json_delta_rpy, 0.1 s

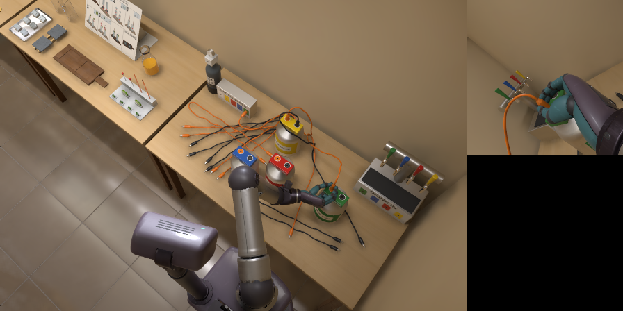R 586 18 1035, 96 -26 -6, -26 -96 8, 10, tips 16 34 124, 23 60 125, 8 59 125, -10 43 56, -22 41 51. Base. Camera -78 -83 2588, 31 29 -91, 63 -77 -4

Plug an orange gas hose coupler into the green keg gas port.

{"arm": {"grip": 0.00}}
